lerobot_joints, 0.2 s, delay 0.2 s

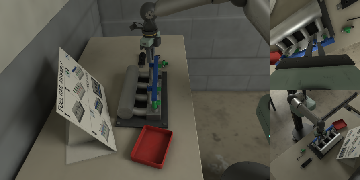R joints 55 51 62 77 -44 77 -151, 603 -215 158, 0 0 -100, -38 -92 0, 18. Torso joints 516. Camera 542 708 729, 12 -77 -63, -99 -10 -8
{"j1.pos": 54.7, "j2.pos": 50.8, "j3.pos": 61.6, "j4.pos": 76.9, "j5.pos": -44.3, "j6.pos": 77.3, "j7.pos": -150.7, "grip.pos": 16, "t1.pos": 515.9}

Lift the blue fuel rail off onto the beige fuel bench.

{"j1.pos": 52.3, "j2.pos": 44.0, "j3.pos": 58.4, "j4.pos": 81.2, "j5.pos": -37.8, "j6.pos": 75.4, "j7.pos": -118.8, "grip.pos": 16, "t1.pos": 515.6}
